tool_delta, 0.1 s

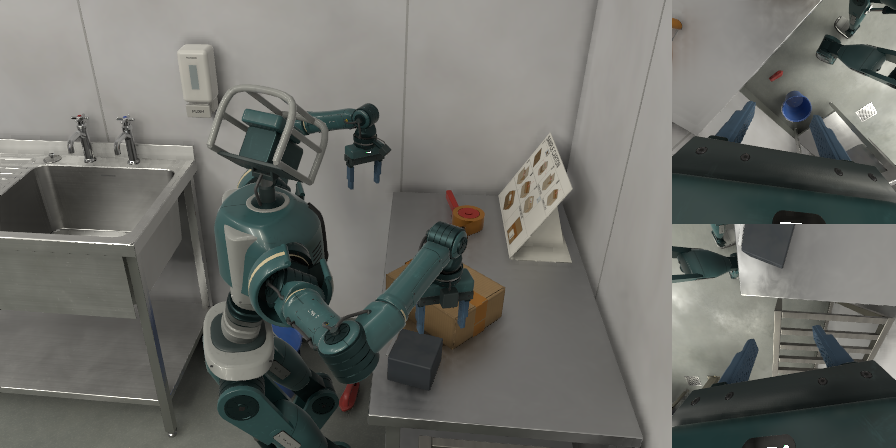R 200 876 1047, 1 100 1, 99 -1 17, 77. L 65 894 1729, -2 100 0, -89 -2 -45, 77. Base. Camera 1174, -1 52 86, 100 2 0

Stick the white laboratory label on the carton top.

R496496501501499501500 L500500501500500500500 B500500500
